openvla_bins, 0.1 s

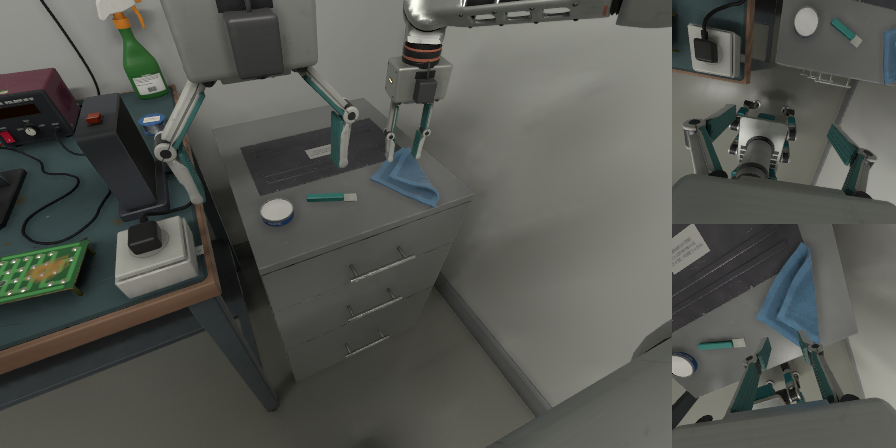R 146 -159 646, 0 69 72, 98 -13 12, 48. L -69 -50 329, 0 68 73, 92 -28 26, 144. Camera 1226, 0 -68 -73

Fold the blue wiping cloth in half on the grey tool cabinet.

126 130 134 128 129 128 79 128 128 128 128 128 128 255
